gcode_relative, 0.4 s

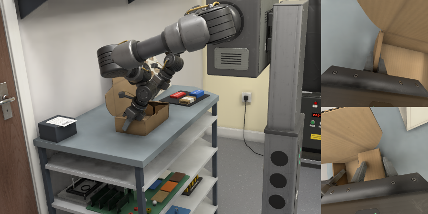R 541 -143 96, 55 25 -80, 1 -96 -29, 49. L 538 90 29, 54 0 -84, 0 -100 -1, 9. Base. Camera -297 1376 628, 43 -84 -32, -90 -44 -5

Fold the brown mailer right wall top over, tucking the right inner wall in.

T1 G91 G1 X-0.2 Y10.7 Z-15.9 A-3.6 B-1.1 C-0.5 S43.7
T2 G91 G1 X0.0 Y0.0 Z0.0 A0.0 B0.0 C0.0 S0.0
